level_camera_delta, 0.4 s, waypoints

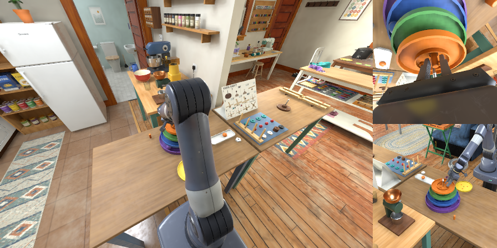R -78 561 617, 11 87 48, -98 1 21, 25. Base. Head -30 42. Camera 749, 0 67 74, 100 0 0

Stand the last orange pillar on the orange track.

R498485493500500500501 B500500500
